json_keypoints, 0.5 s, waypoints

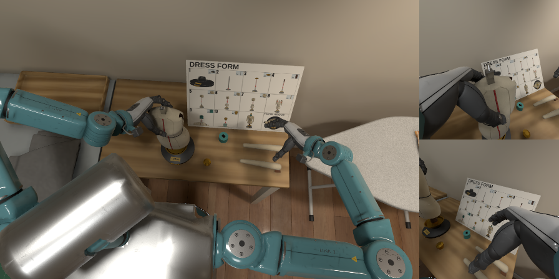R 377 -362 221, -10 56 -82, 98 18 0, 96, tips 15 -12 123, 24 106 124, 6 106 125. L 396 -12 312, -3 -57 -82, -100 3 1, 76, tips 15 -1 124, 24 -92 126, 6 -92 125. Base. Camera 70 -178 1095, 33 3 -95, 7 -100 -1
{"right": {"points": [389.3, -429.8, 319.7, 320.1, -372.5, 221.3, 434.3, -351.9, 221.4], "thumb": [14.8, -12.1, 123.0], "index": [24.0, 105.6, 124.1], "middle": [6.2, 106.4, 125.2]}, "left": {"points": [399.5, 57.1, 410.2, 348.5, -10.2, 312.4, 444.1, -13.1, 311.3], "thumb": [15.1, -1.3, 124.3], "index": [23.6, -91.5, 125.6], "middle": [6.4, -92.4, 125.3]}, "base": [0.0, 0.0, 0.000]}

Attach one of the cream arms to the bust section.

{"right": {"points": [389.4, -429.6, 319.8, 320.2, -372.3, 221.3, 434.4, -351.7, 221.4], "thumb": [14.9, -12.5, 123.2], "index": [24.2, 105.2, 124.5], "middle": [6.1, 106.6, 125.2]}, "left": {"points": [399.5, 57.1, 410.1, 338.4, -9.9, 312.4, 454.3, -13.4, 311.1], "thumb": [15.1, 9.9, 123.3], "index": [23.6, -103.4, 125.1], "middle": [6.4, -104.2, 125.3]}, "base": [-0.2, -0.1, 0.000]}
